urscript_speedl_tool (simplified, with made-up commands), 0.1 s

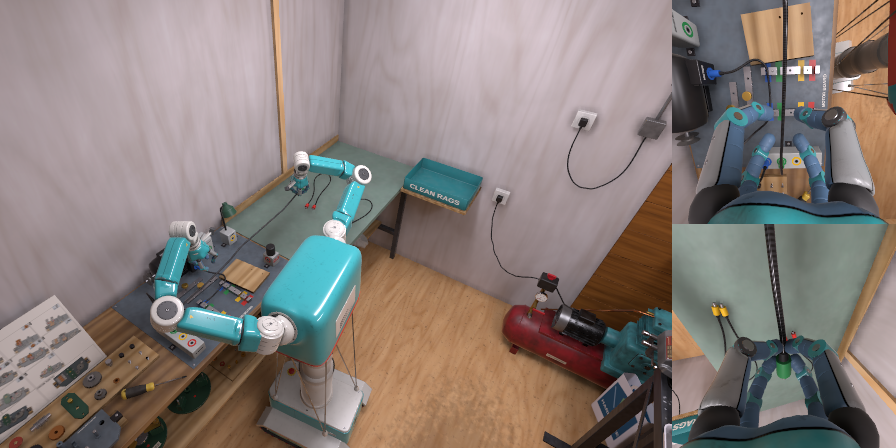R -138 1087 1490, -10 95 28, -15 -30 94, 14, tips 0 -10 121, 10 0 122, 0 17 124, -18 0 123. L -460 1100 1028, 15 96 23, 97 -18 16, 34, tips 0 24 123, 24 0 123, 0 -24 124, -24 0 123. Base. Camera 2226, 2 65 76, 100 -4 0

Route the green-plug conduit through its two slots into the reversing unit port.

right: speedl(in_tool([0.000, 0.000, 0.000, 0.00, 0.00, 0.00]), a=5)
right: rq_move(255)
right: set_thumb([0.000, 0.000, 0.000])
right: set_index([0.000, 0.000, 0.000])
right: set_middle([0.000, 0.000, 0.000])
right: set_ring([0.000, 0.000, 0.000])
left: speedl(in_tool([0.182, 0.163, 0.110, 0.10, -0.02, 0.03]), a=5)
left: rq_move(185)
left: set_thumb([0.000, 0.000, 0.000])
left: set_index([0.000, 0.000, 0.000])
left: set_middle([0.000, 0.000, 0.000])
left: set_ring([0.000, 0.000, 0.000])
set_base([0.000, 0.000, 0.00])
